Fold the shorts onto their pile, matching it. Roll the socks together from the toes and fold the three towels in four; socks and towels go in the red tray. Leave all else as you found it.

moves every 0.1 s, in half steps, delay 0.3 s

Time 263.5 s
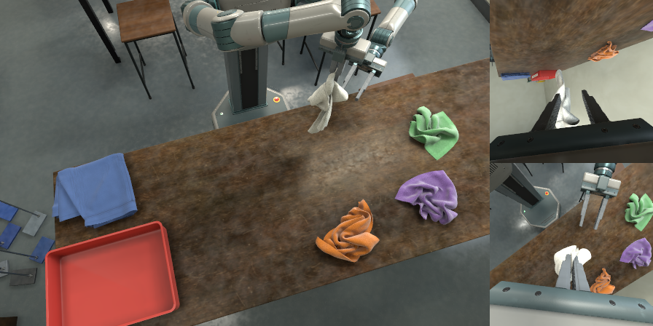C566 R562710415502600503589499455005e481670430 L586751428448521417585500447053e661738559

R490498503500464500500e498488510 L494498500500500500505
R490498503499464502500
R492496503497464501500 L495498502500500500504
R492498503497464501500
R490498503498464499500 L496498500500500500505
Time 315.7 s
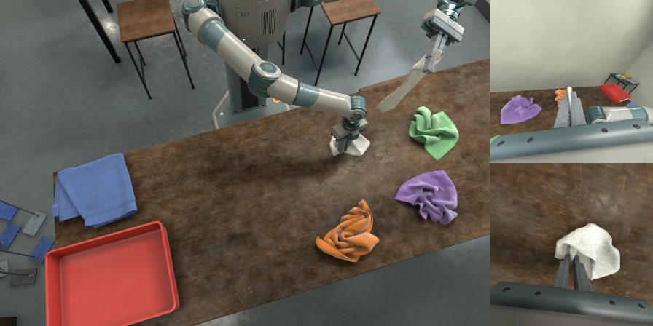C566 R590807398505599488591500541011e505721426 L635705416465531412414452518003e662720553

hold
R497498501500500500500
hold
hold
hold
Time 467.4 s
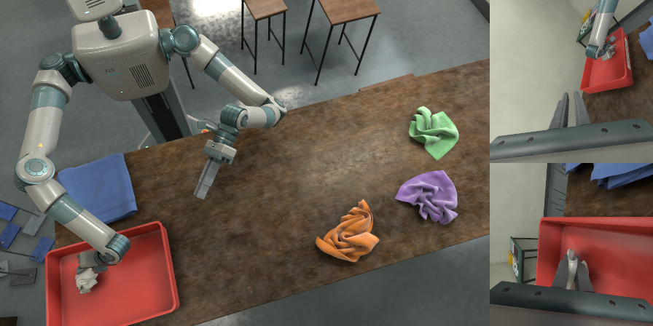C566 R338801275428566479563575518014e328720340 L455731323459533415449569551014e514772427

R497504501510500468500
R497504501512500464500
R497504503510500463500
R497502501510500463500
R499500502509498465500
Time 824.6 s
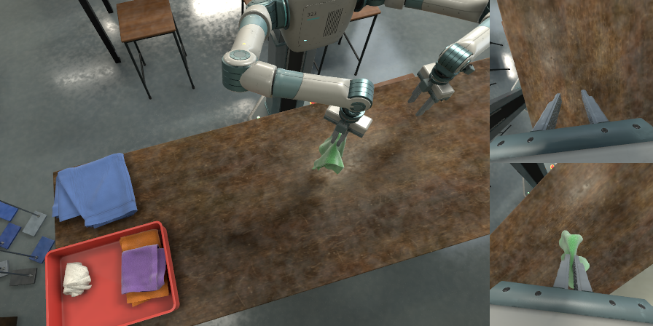C566 R568745376500600500583500445010e487682404 L651763421500600500528500404051e710705481

hold
hold
hold
hold
hold
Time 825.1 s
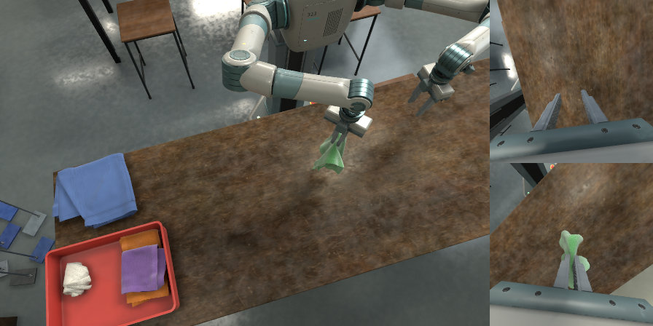C566 R568745376500600500583500445010e487682404 L651763421500600500528500404051e710705481

hold
hold
hold
hold
B500498500
B500493500
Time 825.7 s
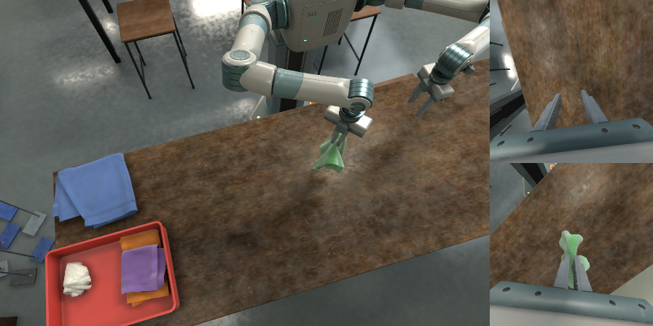C566 R568745376500600500583500445010e487682404 L651763421500600500528500404051e710705481

B500485500
B500477500
B500470500
B500463500
B501457500
B501452500
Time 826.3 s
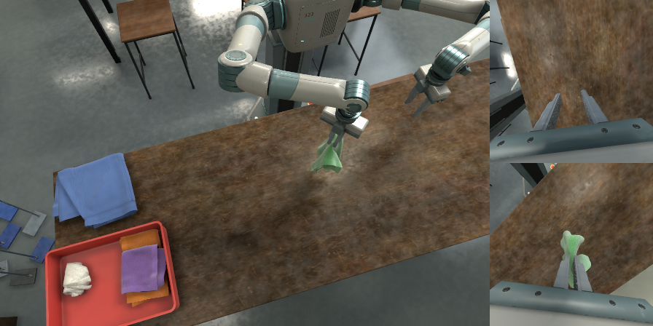C566 R563745375500600500583500445010e482682402 L646763420499600500528500404051e705705480

B501447500
B500441500
B500437500
B500434500
B501431500
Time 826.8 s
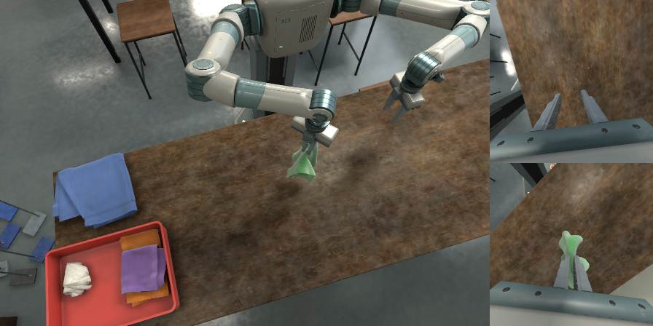C566 R540745367500600500583500445010e459682395 L623763412500600500528500404051e682705472

B501429500
B501429500
B500429500
B500429500
B500430500
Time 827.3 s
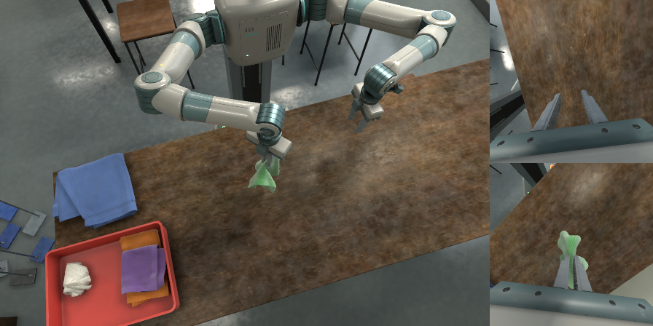C566 R505745357500600500583500445010e424682385 L588763402500600500528500404051e647705462

B501432500
B501435500
B501438500
B500443500
B500448501
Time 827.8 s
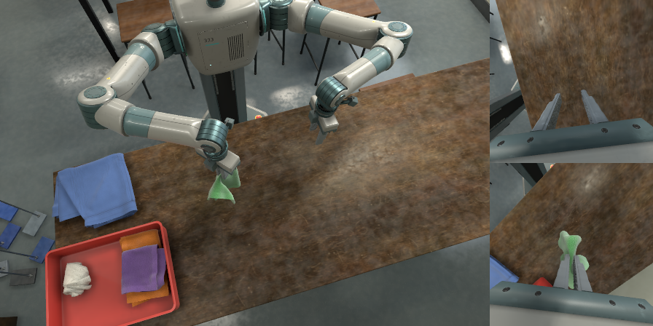C566 R468745346500600500583500445010e387682374 L551762391500600500528500404051e610705451

B500453500
B501459500
B501466500
B500473500
B500480500
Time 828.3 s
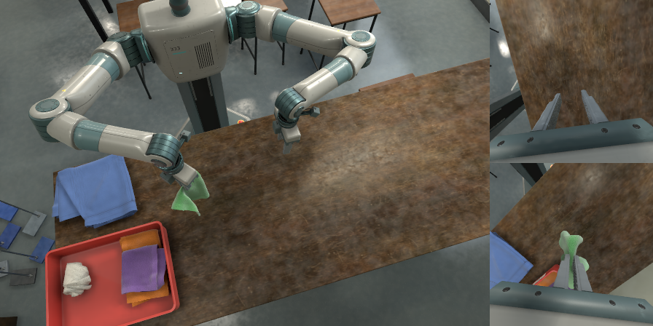C566 R439745337500600500583500445010e359682365 L522762382500600500528500404051e581705442

B500487500
hold
hold
hold
hold
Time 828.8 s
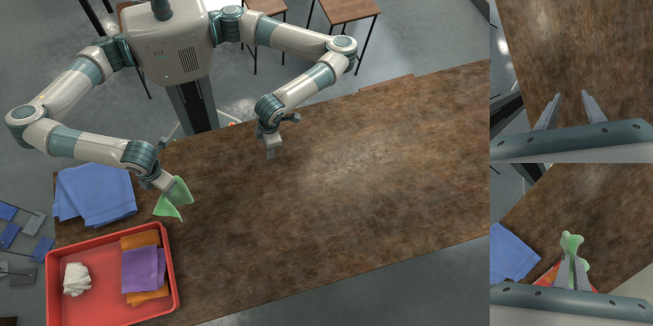C566 R426745332500600500583500445010e346682360 L509762377500600500528500404051e569705438

R497498501
hold
hold
hold
hold
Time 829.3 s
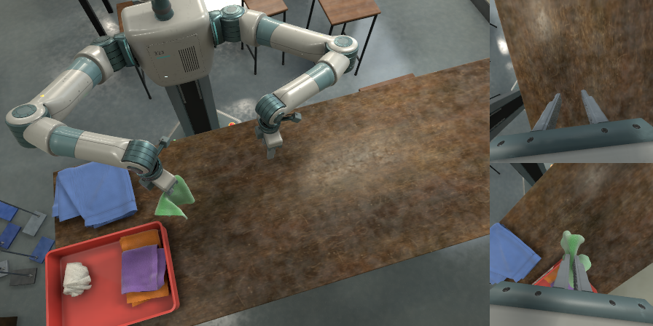C566 R427745333500600500583500445010e346682360 L510763378500600500528500404051e568705438

hold
hold
hold
hold
hold
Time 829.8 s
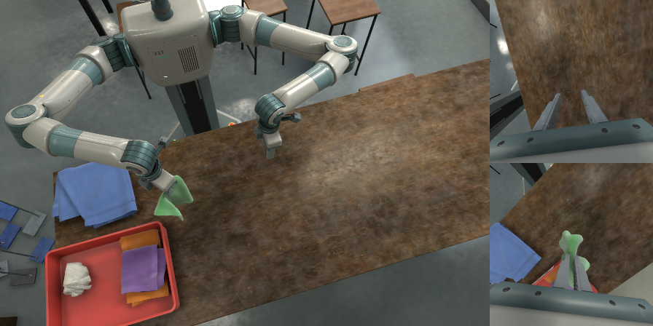C566 R426745332500600500583500445010e346682360 L509763378500600500528500404051e568705438

hold
R485494473494512498500
R473490442491522495500
R464488422488530493500
R461488417486532492500
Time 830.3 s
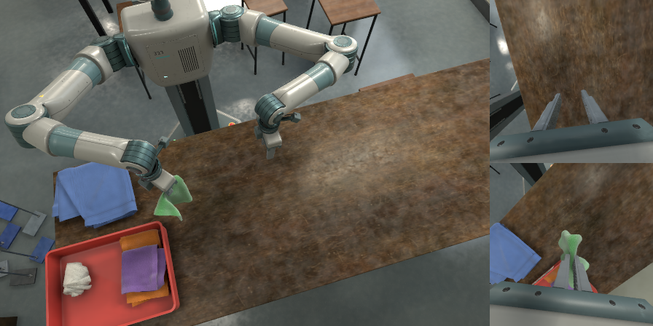C566 R426745332500600500583500445010e346682360 L509763378500600500528500404051e568705438

R461488417484532492500
R461486417484532492500
R461486417484532492500
R461486417484530492500
R463486417486530492500e498502499
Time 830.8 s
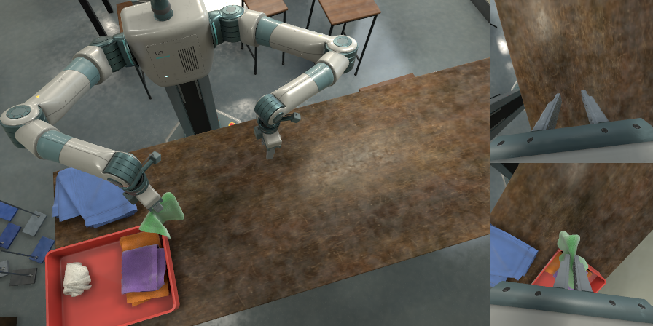C566 R420743316504600491570491429010e341683361 L509763377500600500528500404051e568705438

R463488417486530492500e503502499
R472502416486526492500
R479518417484518492500
R485530417484514492500
R487534416484512492500
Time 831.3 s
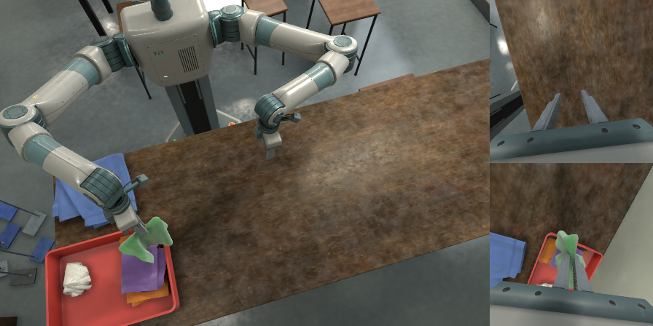C566 R412741299507598481552480417009e338684361 L509763377500600500528500404051e568705438

R487534416485512490500
R489534417485512490500
R487532416484514492500
R489534417484514492500
R489532417484512492500
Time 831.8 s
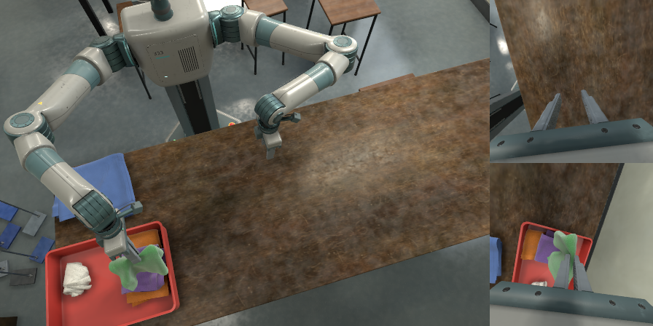C566 R408747277510594468538467414009e340690359 L509763377500600500528500404051e568705438

R489530423486512492500
R490520447490508494500
hold
hold
hold
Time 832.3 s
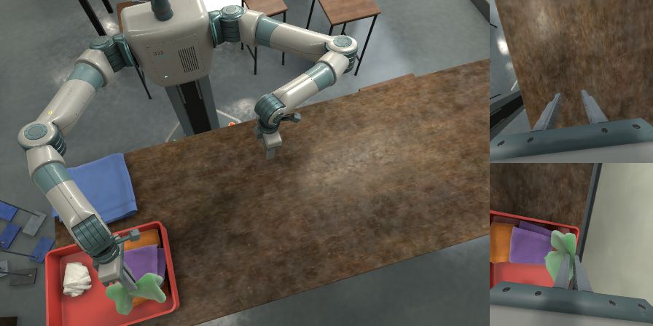C566 R405755258512590457527456414009e345699356 L509763377500600500528500404051e568705438

hold
hold
hold
R501498503
hold
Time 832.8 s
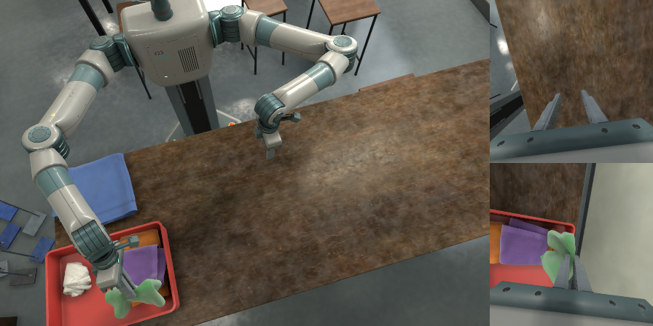C566 R405756255513588455525453415009e346700355 L509763378500600500528500404051e568705438

hold
R500498504
hold
hold
hold
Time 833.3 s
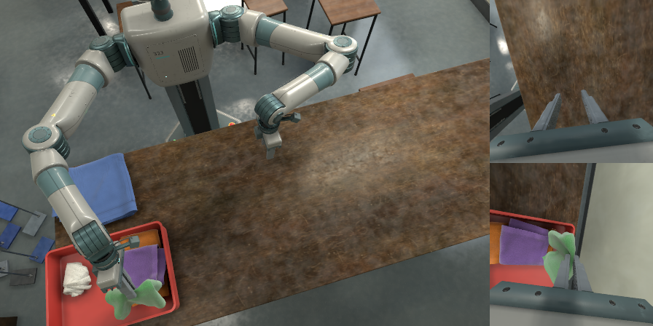C566 R405756254513588455525453415009e346700355 L509763377500600500528500404051e568705438

hold
hold
hold
hold
hold
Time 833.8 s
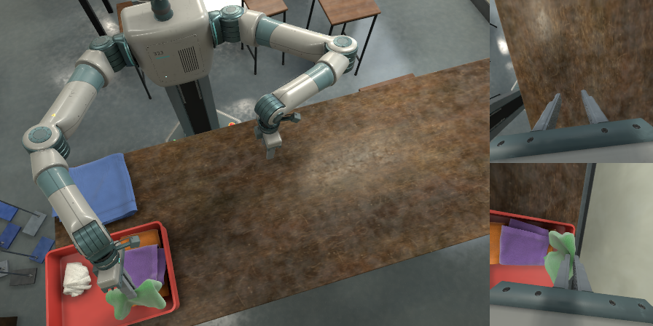C566 R405756255513588455525453415009e346700355 L509763377500600500528500404051e568705438

hold
hold
hold
hold
hold
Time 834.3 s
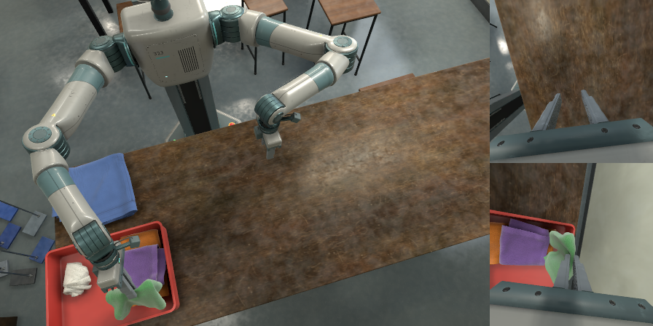C566 R405756255513588455525453415009e346700355 L509763377500600500528500404051e568705438

hold
hold
hold
hold
hold
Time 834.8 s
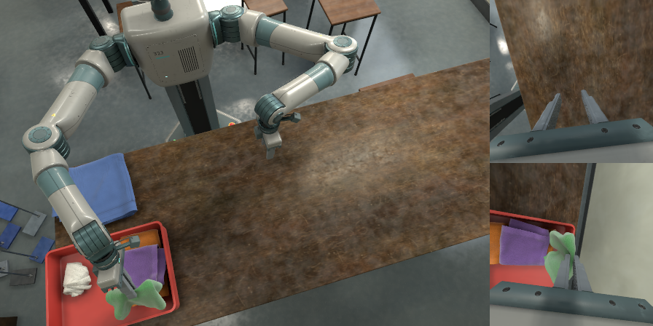C566 R405756255513588455525453415009e346700355 L509763377500600500528500404051e568705438

hold
hold
hold
R499500504
R496514516
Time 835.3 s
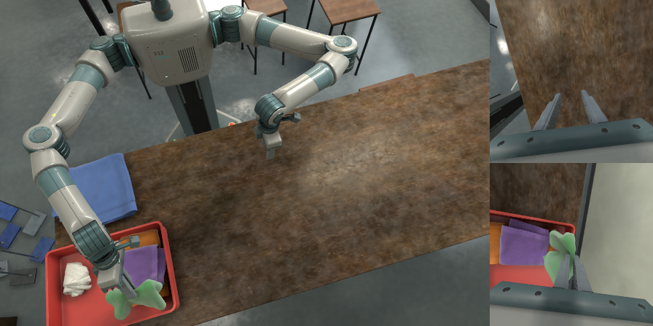C566 R405756255513588455525453415009e346700355 L509763377500600500528500404051e568705438

R492528527
R489540534e466510506
R490542537
R487538540
R489534545
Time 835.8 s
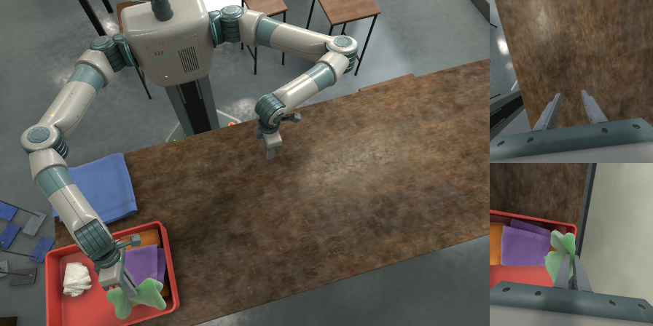C566 R405759256513588455525453415009e344701355 L509763377500600500528500404051e568705438

R486532548
R485532550
R487534551
R486536553
R486538553
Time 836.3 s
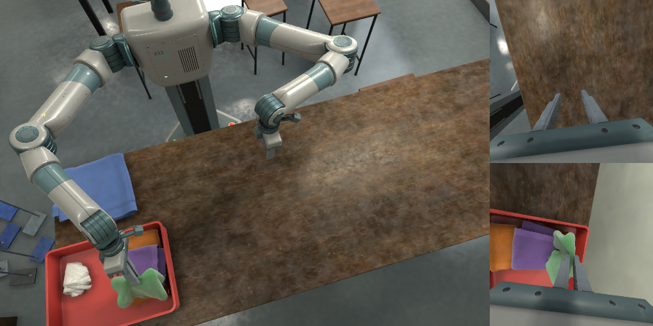C566 R402768265513588454525453415009e334702357 L509763377500600500528500404051e568705438

R485538550
R486536546
R489534541
R490532537502500501500
R491530535504500501500e490510503
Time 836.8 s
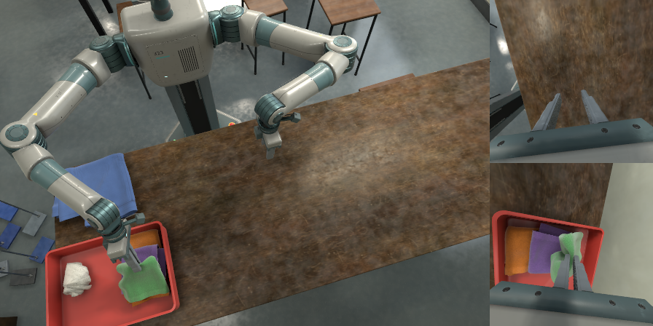C566 R399776276513588454525453415009e324704360 L509763377500600500528500404051e568705438

R491530535e490504505
R490530537
R490526532504500500500
R490522531
R492518527504500500500
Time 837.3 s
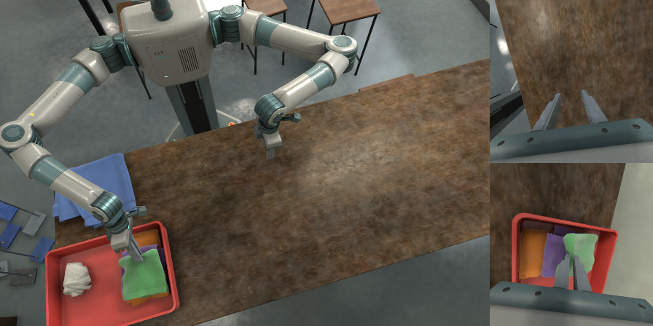C566 R397783283513589456525454415009e319707362 L509763377500600500528500404051e568705438

R492516527504500501500
R494516526504500501500
R494516526504500501500
R495510518504500501500
hold
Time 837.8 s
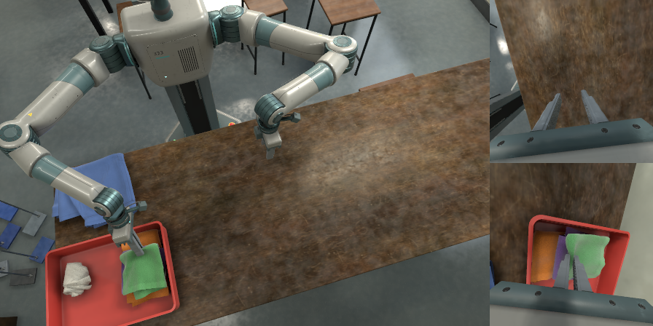C566 R394790290513590458525456414009e316708363 L509763377500600500528500404051e568705438

hold
R501498503500500500500
hold
hold
R498500506500500500510
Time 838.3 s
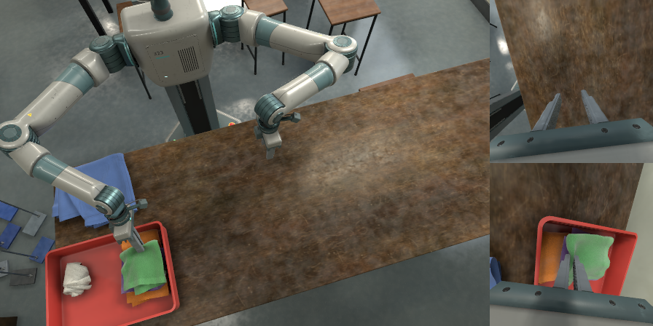C566 R394792293512591460525458413009e315709364 L509763377500600500528500404051e568705438

R496500509500500500515
R495498513
R496492516
R495484518
R495476519
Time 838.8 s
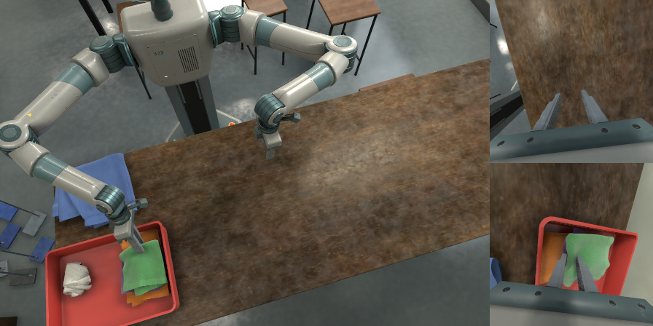C566 R394792294512591459525458413024e314709364 L509763377500600500528500404051e568705438

R494470521
R494466521502500501504
R495456518507500503500
R498446512513500505500
R498438510518500505500
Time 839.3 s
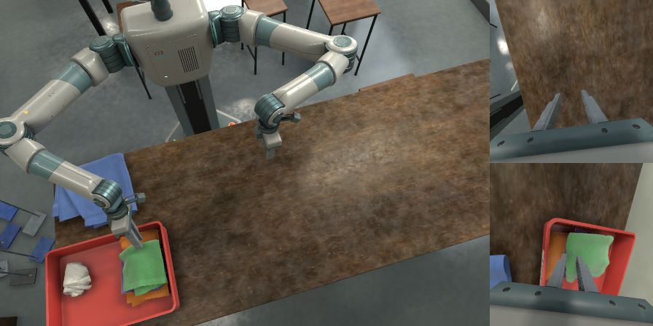C566 R392788298512591459525458413024e312708366 L509763377500600500528500404051e568705438

R496438505518500505512e526464493
R483440489516500504500
R467444468515500506510
R455448455514500503500
R453450450514500503510
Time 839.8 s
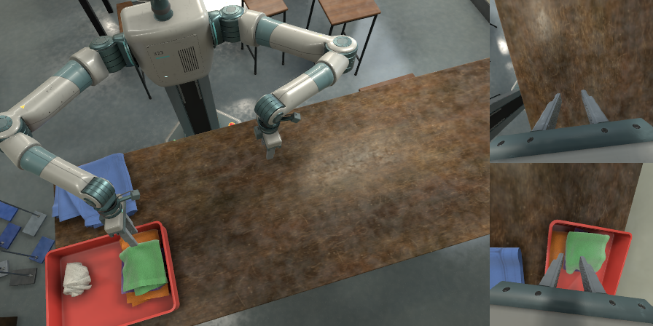C566 R391776300509595469527468409040e313701366 L509763377500600500528500404051e568705438

R453450450513500505500
R453448450513500505510
R453448450511500504500
R456452453511500504500
R469468469
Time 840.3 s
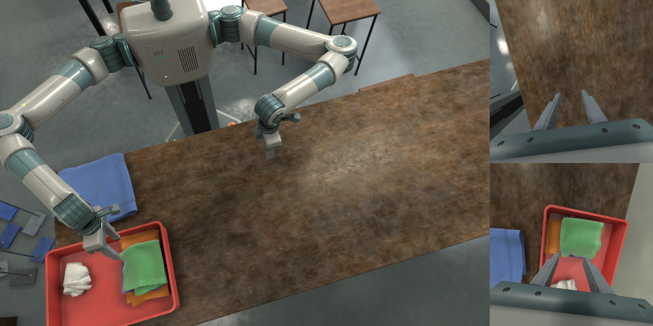C566 R382765289506598480527479406070e318697365 L509763377500600500528500404051e568705438

hold
hold
R499496504
hold
hold
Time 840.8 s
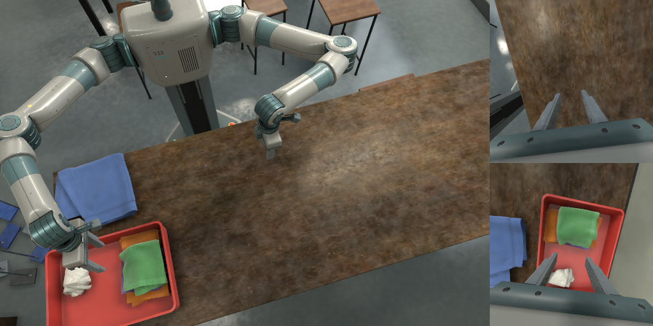C566 R375758281504599487528486405070e325695362 L509763377500600500528500404051e568705438

hold
R513486533502500501503
R529474565504500501506
R539462588506500502500
R541462593506500502500e491468513
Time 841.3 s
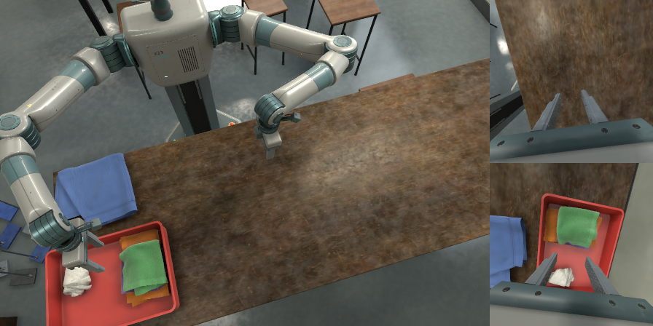C566 R375758281504599487528486405072e325695362 L509763377500600500528500404051e568705438

R539462592508500501500
R539464592508500501505
R539464592508500501500
R539462592508500501503
R539462592508500501500
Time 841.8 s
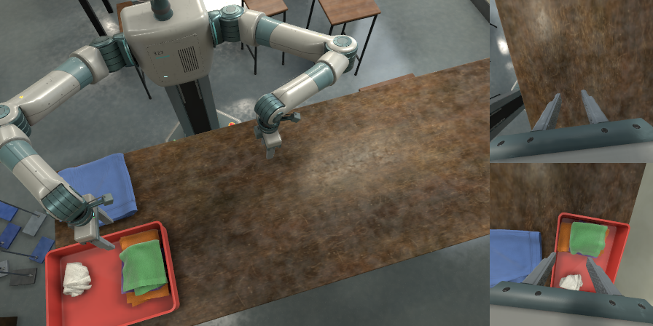C566 R383750300503599490528490405081e320689366 L509762378500600500528500404051e568705438

R539462592508500501503
R541462593507500503500e512468509
R541462593507500503503e514466508
R541462593508500501500e517468506
R537466587506500500500e515474506
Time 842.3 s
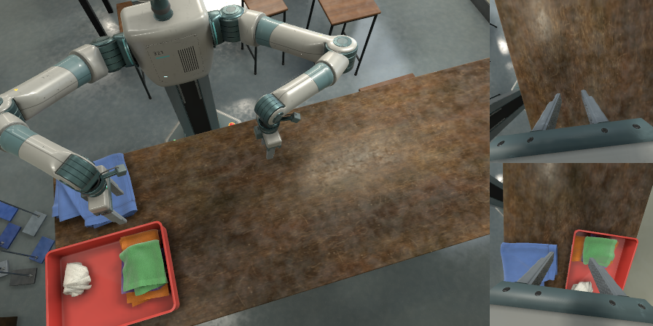C566 R392742320501600495528495404087e319684369 L509763378500600500528500404051e568705438

R524476561
hold
R501496509
R499498502502500501500
hold
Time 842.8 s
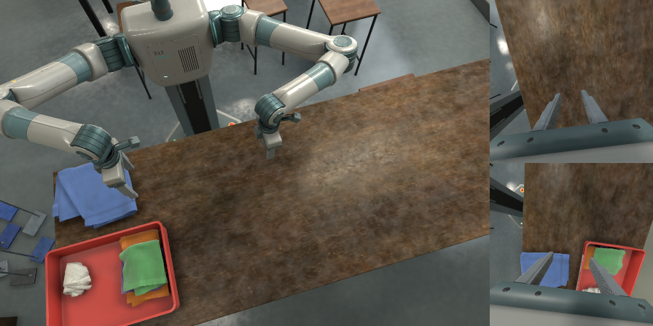C566 R400735338500600499528499404090e321676371 L509763378500600500528500404051e568705438

hold
hold
hold
hold
hold
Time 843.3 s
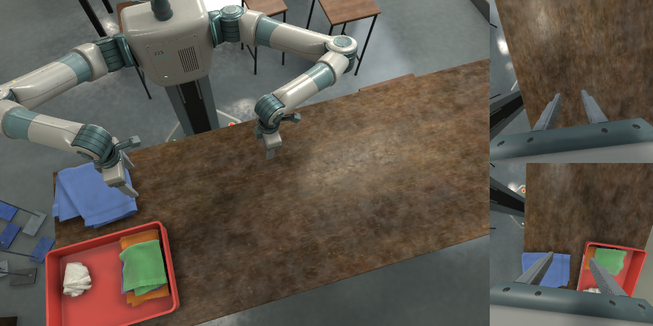C566 R400735338500600500528500404090e322676371 L509763377500600500528500404051e568705438

hold
hold
hold
hold
hold
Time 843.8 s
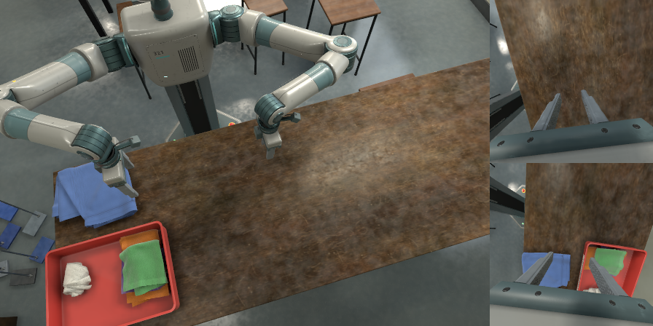C566 R400735338500600500528500404090e322676371 L509763377500600500528500404051e568705438

hold
hold
hold
hold
hold
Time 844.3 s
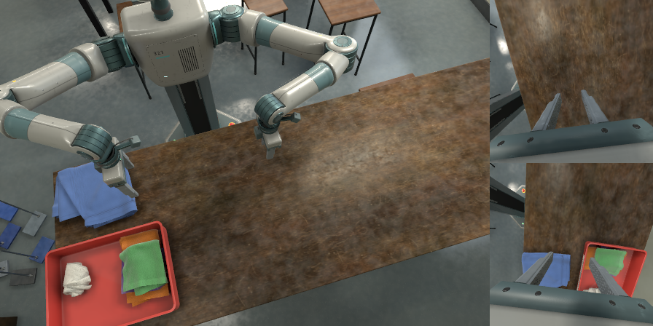C566 R400735338500600500528500404090e322676371 L509763377500600500528500404051e568705438

done
